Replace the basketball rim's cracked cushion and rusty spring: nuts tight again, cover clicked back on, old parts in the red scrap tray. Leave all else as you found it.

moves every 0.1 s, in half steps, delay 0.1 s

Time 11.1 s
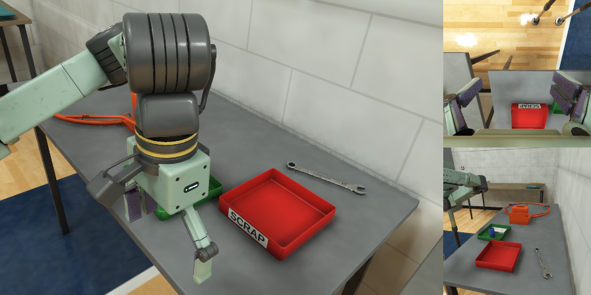C532 R490584329500600500433500575120e458548409

hold
R500494500
R500480500e500482500
R500466500e500464500
R500462500e500458500
R500468500e501466502
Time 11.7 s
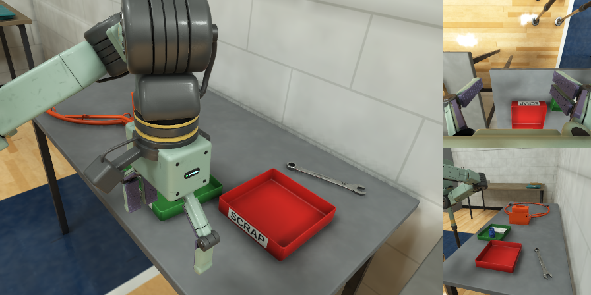C532 R490578329500600500433500575120e457544409

R500482500e502482499
hold
hold
R500500500
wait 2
B505497500
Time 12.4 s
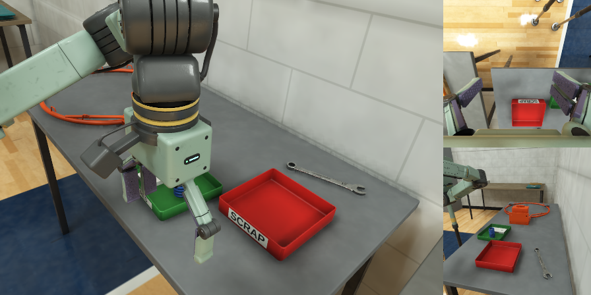C532 R490575329500600500433500575120e458540409

B517492500
B531485500
B541479500
B546476500
B546477500
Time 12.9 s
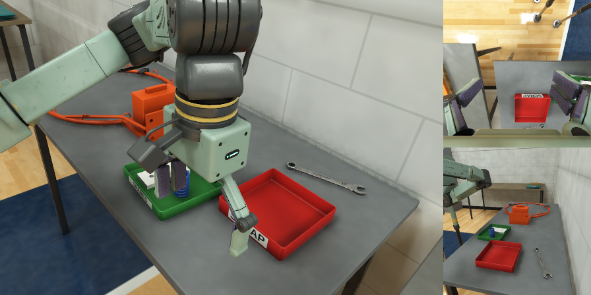C532 R502575332500600500433500575120e470540413

B540480500
B529485500
B515493500
hold
hold
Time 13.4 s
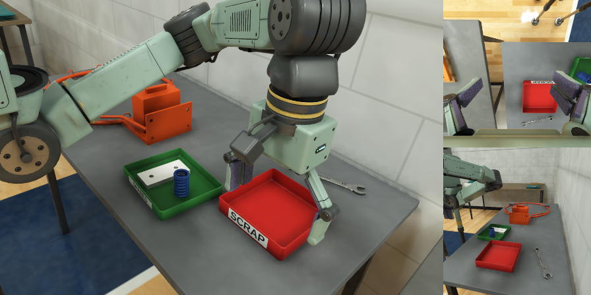C532 R524575338499600500433500575120e491540418

hold
hold
hold
hold
R485502535500478500460
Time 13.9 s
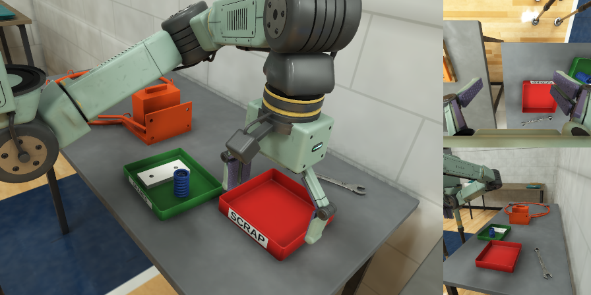C532 R522575338500600500433500575120e490540418

R471506574500456500460
R461506597500444500460
R457506606500438500460
R454508611501434502460
R453508614501434502460
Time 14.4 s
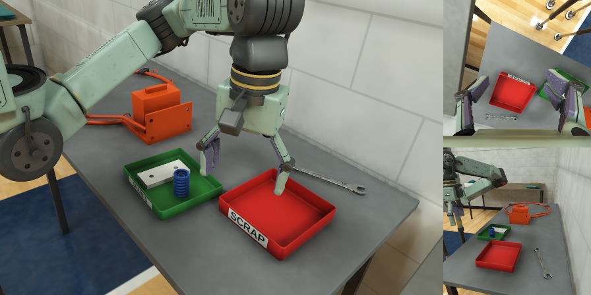C532 R513577360501600500407501537097e475539435

R453508614501434502460
R453506614501432502460
R455506613501432502461
R454508611501434502500
R454508611501434502500
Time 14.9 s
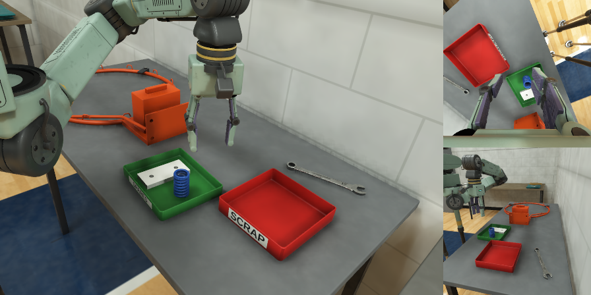C532 R500579391500600500403500474051e443541453

R453506614501432502500
R453508614501434502500
R454508611503434501500
R455508613503434501500
R455508613500434500500
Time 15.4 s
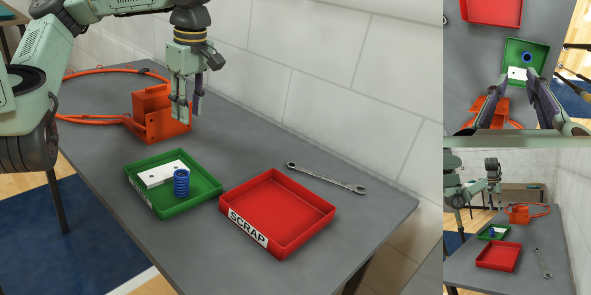C532 R487581422500600500438500421035e411545457

R456508610500434500500
R456506609503434501500
R454506611503434501500
R457508612503434501500
R455508613503434501500
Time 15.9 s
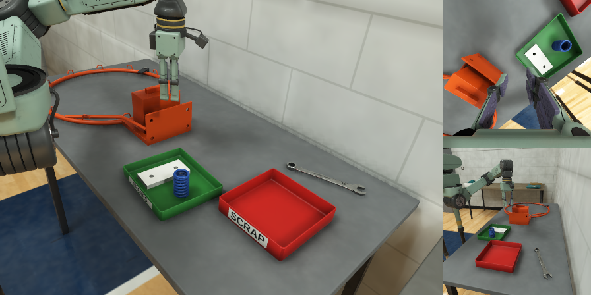C532 R474583452500600499497499400035e389547452

R455508613503434501500
R456508610502436499500
R459506607502436499500
R464506594501444502500
R474504570501460502500
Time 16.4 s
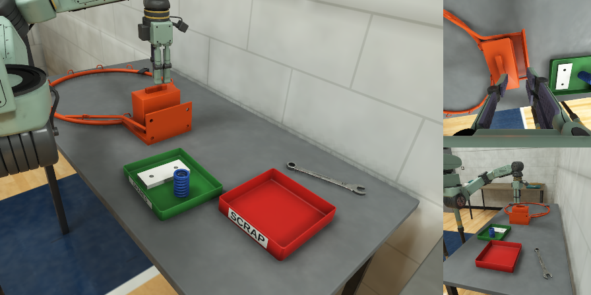C532 R462585482500600499556499417035e381546449

R486502539503478501500
R498500512
R503500501
hold
R502504499
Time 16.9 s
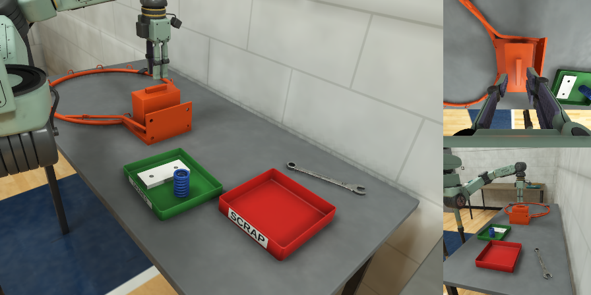C532 R459585489500600500567500426035e382546449

R502524495
R503546492502502499500
R502548495
R500536500
R500518500
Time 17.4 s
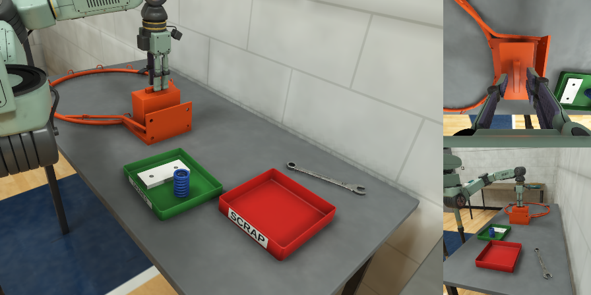C532 R460594488500600501566501425035e380549449

R500508500
hold
hold
R500500500499500498465
hold
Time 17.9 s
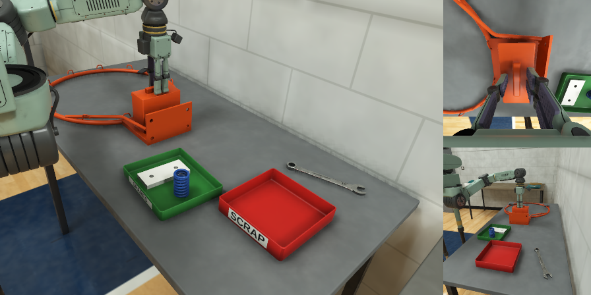C532 R460596488500600501566500425035e379550449

hold
hold
hold
hold
hold
